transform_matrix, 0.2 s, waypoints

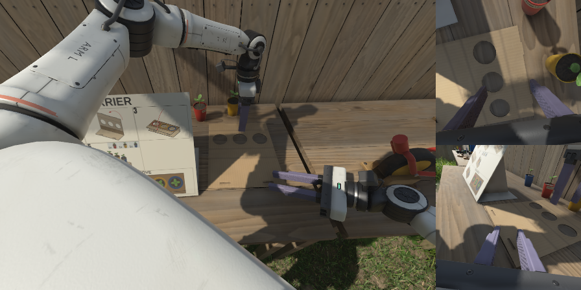R 428 50 865, -15 91 -38, 99 16 -1, 36. L 586 264 888, -1 0 -100, 84 55 -1, 92. Base. Head 36 49. Camera 133 46 1303, 53 39 -75, 59 -81 0
right matrix: -0.057 0.987 -0.151 0.428 0.377 0.161 0.912 0.050 0.924 -0.005 -0.381 0.865; gripper: 0.036
left matrix: -0.550 0.835 -0.006 0.586 0.835 0.550 -0.005 0.264 -0.001 -0.008 -1.000 0.888; gripper: 0.092
base: 0.000 0.000 0.000
head: 0.630 0.853

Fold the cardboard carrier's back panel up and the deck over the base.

right matrix: -0.057 0.987 -0.151 0.428 0.376 0.161 0.912 0.049 0.925 -0.005 -0.381 0.866
left matrix: -0.607 0.795 0.001 0.592 0.795 0.607 0.000 0.275 0.000 0.001 -1.000 0.878
head: 0.616 0.849
